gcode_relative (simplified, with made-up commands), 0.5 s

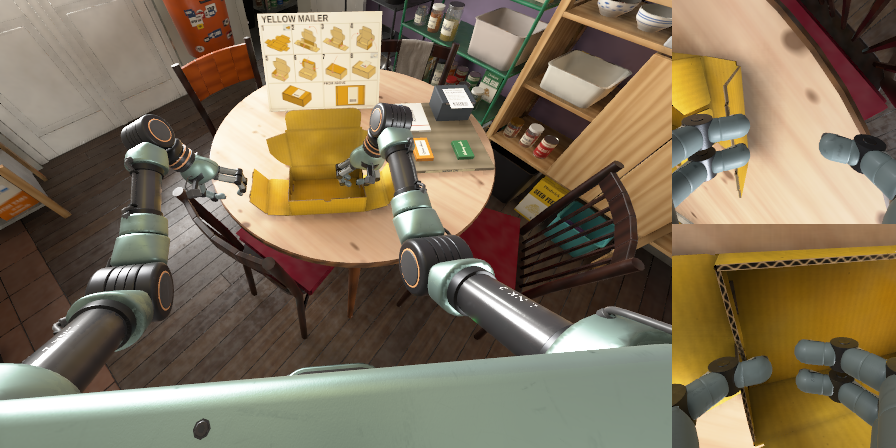R 637 -91 809, 12 29 -95, -1 96 29, 15, tips 0 -17 130, 12 15 130, -12 15 130. L 608 238 823, 6 -44 -89, 3 90 -44, 46, tips 0 32 129, 12 -31 131, -12 -31 131. Base. Camera 119 -4 1395, 54 -4 -84, -8 -100 0

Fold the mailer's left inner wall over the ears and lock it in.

T1 G91 G1 X0.0 Y0.1 Z0.0 A0.0 B0.0 C0.0 S21.6
T2 G91 G1 X-0.4 Y-2.1 Z-17.1 A1.4 B-0.1 C0.0 S46.6
